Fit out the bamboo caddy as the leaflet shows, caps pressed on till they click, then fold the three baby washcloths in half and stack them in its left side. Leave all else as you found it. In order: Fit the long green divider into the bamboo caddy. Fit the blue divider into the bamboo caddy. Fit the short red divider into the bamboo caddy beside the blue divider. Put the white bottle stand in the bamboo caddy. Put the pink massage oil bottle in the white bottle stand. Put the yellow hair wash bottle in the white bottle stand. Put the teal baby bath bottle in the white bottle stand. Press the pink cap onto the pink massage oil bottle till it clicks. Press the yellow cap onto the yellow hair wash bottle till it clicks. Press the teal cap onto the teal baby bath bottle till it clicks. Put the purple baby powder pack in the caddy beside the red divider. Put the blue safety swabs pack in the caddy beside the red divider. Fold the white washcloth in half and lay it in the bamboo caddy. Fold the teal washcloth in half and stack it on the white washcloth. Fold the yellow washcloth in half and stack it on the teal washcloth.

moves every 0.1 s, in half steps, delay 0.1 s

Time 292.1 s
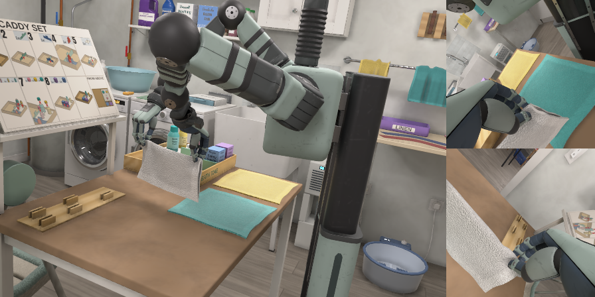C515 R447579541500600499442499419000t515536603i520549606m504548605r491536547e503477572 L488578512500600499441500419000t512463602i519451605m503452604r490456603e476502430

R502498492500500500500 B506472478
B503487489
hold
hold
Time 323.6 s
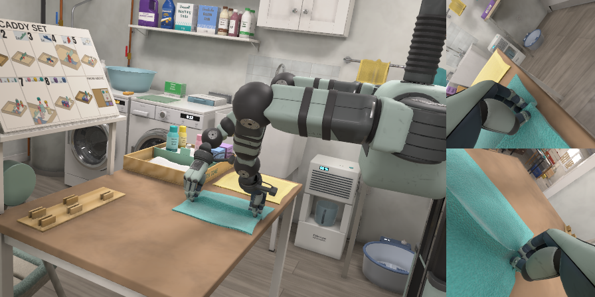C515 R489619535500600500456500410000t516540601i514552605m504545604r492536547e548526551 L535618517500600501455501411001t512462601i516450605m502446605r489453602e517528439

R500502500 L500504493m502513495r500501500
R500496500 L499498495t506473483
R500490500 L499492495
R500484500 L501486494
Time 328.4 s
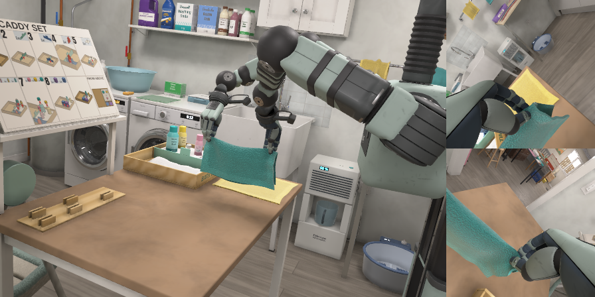C515 R496574553500600500459500409000t516540601i514552605m504544603r492536547e562494559 L542573535500600499459500409000t513462602i517450605m504448605r489455602e527500448

hold
hold
hold
hold
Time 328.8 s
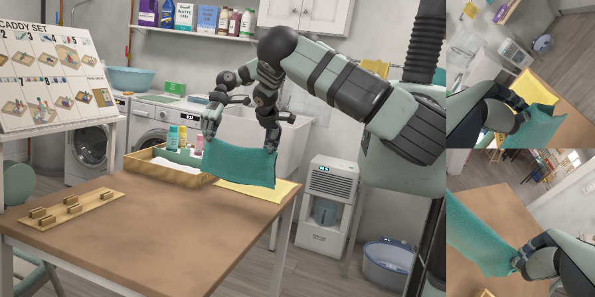C515 R496574553500600500459500409000t516540601i514552605m504544603r492536547e562494559 L542573535500600499459500409000t513462602i517450605m504448605r489455602e527500448

hold
hold
hold
hold
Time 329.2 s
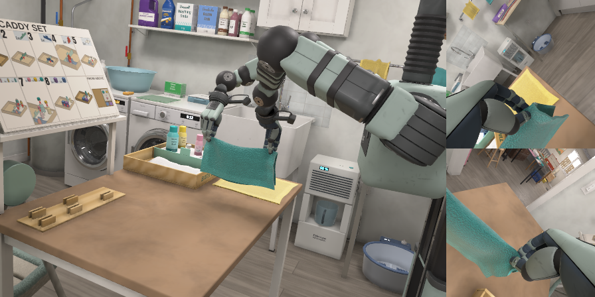C515 R496574553500600500459500409000t516540601i514552605m504544603r492536547e562494559 L542573535500600499459500409000t513462602i517450605m504448605r489455602e527500448

hold
B502498500
B508494500
B516489500
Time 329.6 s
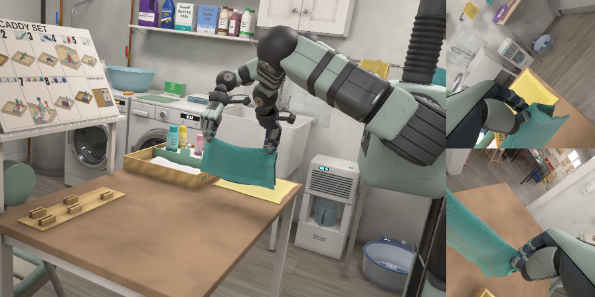C515 R496574554500600500459500409000t516540601i514552605m504544603r492536547e562494559 L542573535500600500459500409000t513462602i517450605m504448605r489455602e526500449

Rm500487492 B525483501
L496502502498498499500 B532478501
B538473501
B543470501
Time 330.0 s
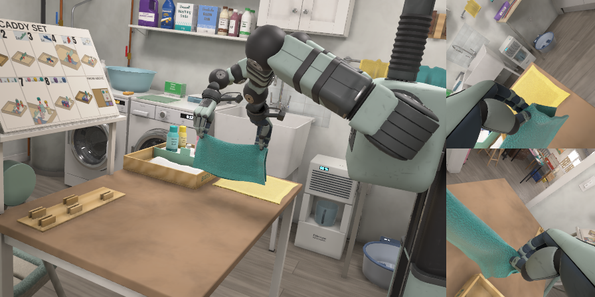C515 R488574562500600500459501409000t517540601i514552605m505544603r492536547e554495569 L534573544501600499459500409000t513462602i517450605m504448605r489455602e519500458

B547467501
B549465501
B550464501
B550465501
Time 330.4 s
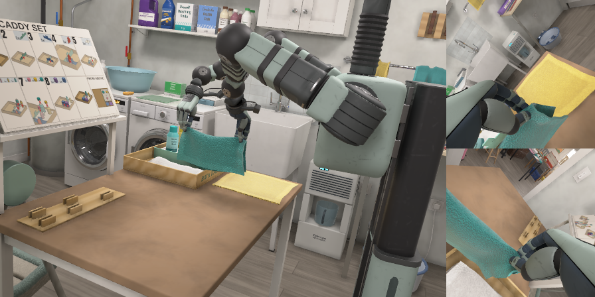C515 R472574581500600500459500409000t517540601i514552605m505544603r492536547e538495587 L518573563501600499460499408000t513462602i517450605m504448605r489455602e503500476

B548466501
B545468501
L503498495 B541471501
R506496494 B536475501
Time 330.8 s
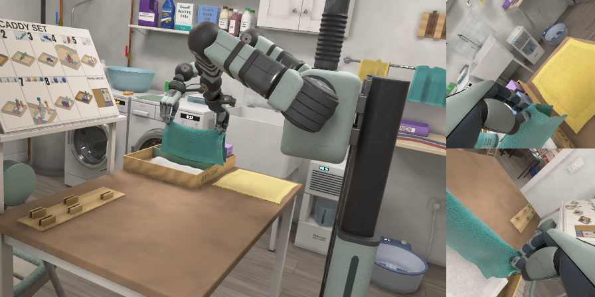C515 R455574601500600500460500409000t517540601i514552605m505544603r492536547e521494607 L501573583501600499460499408000t513462602i517450605m504448605r489455602e486500496

B529480501
B522485500
B514490500
B506495500
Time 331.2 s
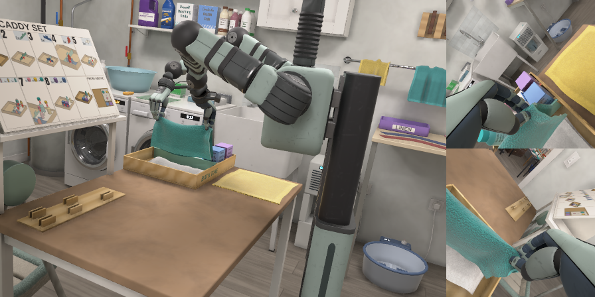C515 R444574613501600500460500408000t517540601i514552605m505544603r492536547e510494618 L490574595501600499460499408000t513462602i517450605m504448605r489455602e476500507

hold
hold
hold
hold
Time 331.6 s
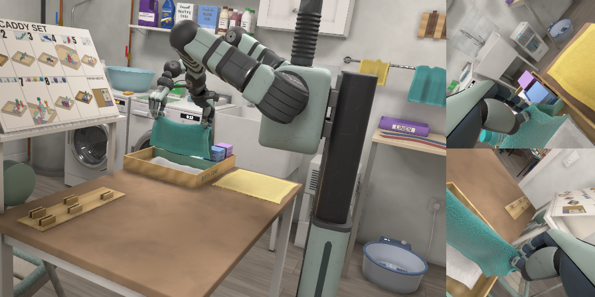C515 R444573614500600500460500408000t517540601i514552605m505544603r492536547e509494620 L490573596500600499460499408000t513462602i517450605m504448605r489455602e475500509

hold
hold
hold
hold
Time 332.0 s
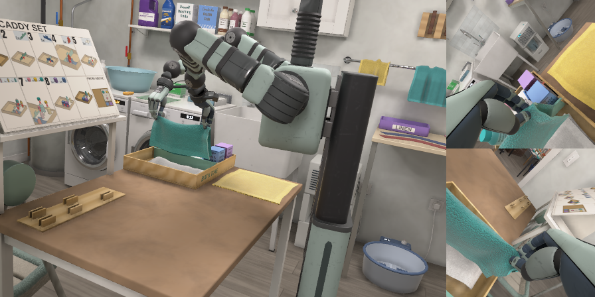C515 R443574614501600500460500408000t517540601i514552605m505544603r492536547e509494620 L489574597501600499460499408000t513462602i517450605m504448605r489455602e475500509

hold
hold
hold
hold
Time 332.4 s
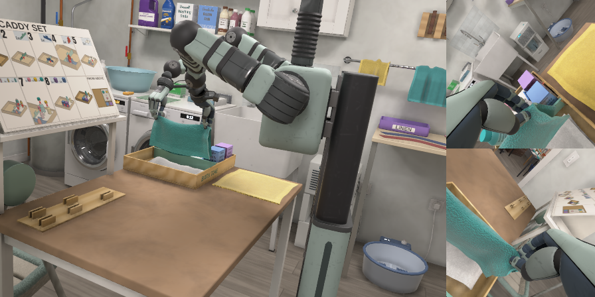C515 R443574614500600500460500408000t517540601i514552605m505544603r492536547e509494620 L489573596501600499460499408000t513462602i517450605m504448605r489455602e475500509

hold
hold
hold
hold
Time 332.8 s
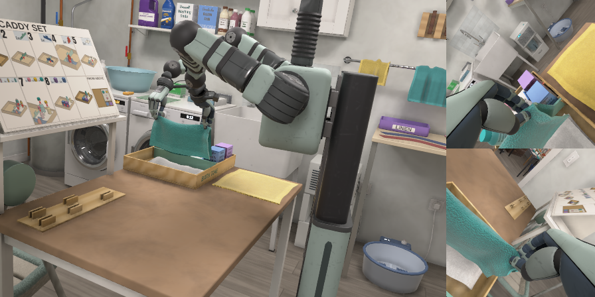C515 R443574614500600500460500408000t517540601i514552605m505544603r492536547e509494620 L489573596501600499460499408000t513462602i517450605m504448605r489455602e475500509

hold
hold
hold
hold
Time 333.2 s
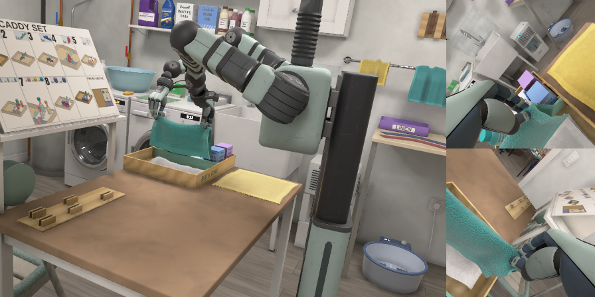C515 R443574614500600500460500408000t517540601i514552605m505544603r492536547e509494620 L489573596501600499460499408000t513462602i517450605m504448605r489455602e475500509

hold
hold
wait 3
R503500499 L503502499
R503504502 L503506499
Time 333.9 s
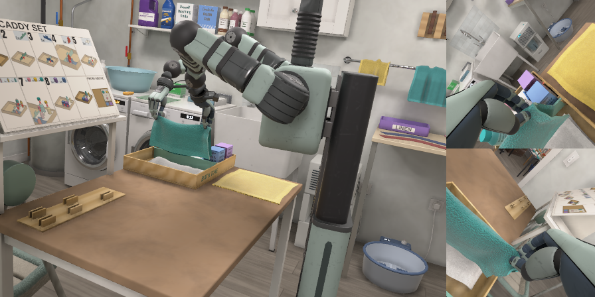C515 R443574614500600500460500408000t517540601i514552605m505544603r492536547e509494620 L489573596501600499460499408000t513462602i517450605m504448605r489455602e475500509

R503508502 L504508500
R502510504500502500500 L504510500500502500500
R504512505 L503512502
R504512505 L505514503
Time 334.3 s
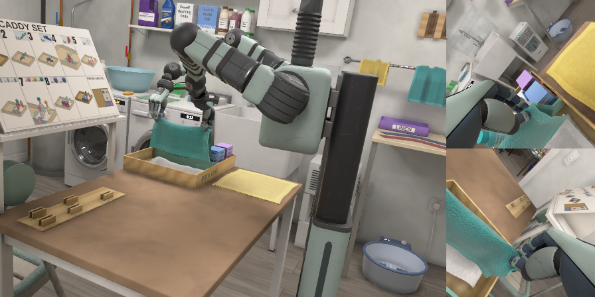C515 R443576615501600500459500409000t517540601i514552605m505544603r492536547e509495621 L490576597501600499459499409000t513462602i517450605m504448605r489455602e475501510

R503512506 L505514503
R503512506500502500500 L505514503
R504512505 L505512503502502501500
R503510502 L504510500
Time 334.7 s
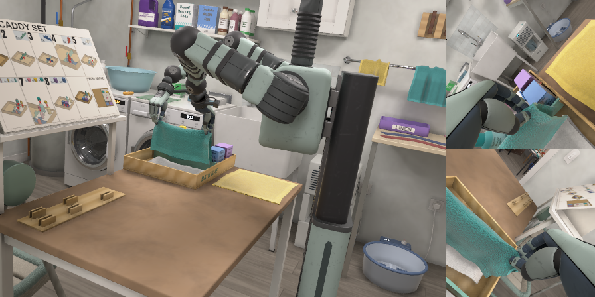C515 R444579617501600500458500409000t517540601i514552605m505544603r492536547e508498622 L491579598501600499459499409000t513462602i517450605m504448605r489455602e475503512

R503508502 L504508500
R502504501 L504506500
R503502499
hold
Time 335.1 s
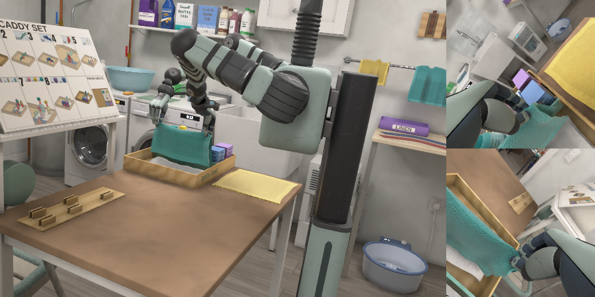C515 R444581618501600500458500409000t517540601i514552605m505544603r492536547e508499623 L491581599500600499459499409000t513462602i517450605m504448605r489455602e475504513

R502498497
hold
hold
hold
hold
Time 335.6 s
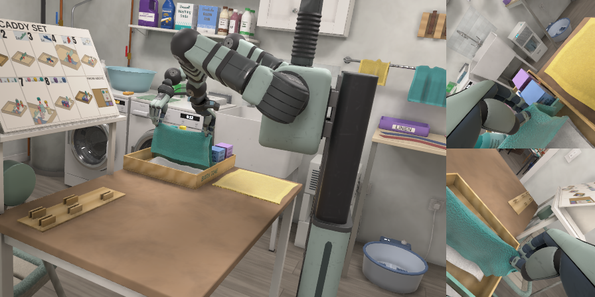C515 R444581618501600500458500409000t517540601i514552605m505544603r492536547e508499623 L491581599500600499459499409000t513462602i517450605m504448605r489455602e475505513

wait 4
R503500499503502499500 L503502499501500498500
R504502500505502499500 L503504499504500498500
R505504503508500498500 L503506502506500497500
R505506503511500497500 L505506503509500496500
R505508503512500495500 L504508505512500495500
